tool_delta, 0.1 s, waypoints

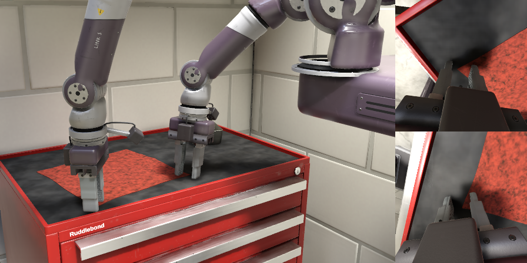R -21 363 950, -9 99 -11, -93 -4 38, 32. L -202 363 788, 0 100 4, 4 -4 100, 32. Camera 378, 0 27 96, 100 -1 0

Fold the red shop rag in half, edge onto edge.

R499500505500500502500 L500499504500500500500
